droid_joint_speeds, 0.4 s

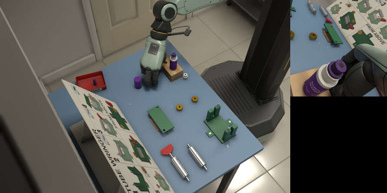R joints -6 11 81 26 -62 -47, 617 151 22, 5 1 -100, 70 72 4, 19, tips 19 36 148, 30 73 149, 8 75 149, -13 52 67. Torso joints 832. Base. Camera 900 868 1036, -17 -53 -83, -93 37 -4

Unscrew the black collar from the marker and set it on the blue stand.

[0.00, 0.00, 0.00, 0.00, 0.00, 0.00, 0.96, 0.000, -0.024, 0.008, 0.000, 0.008, 0.004, 0.001, 0.009, 0.005, 0.000, 0.000, 0.000, 0.000, 0.000, 0.000, 0.000]
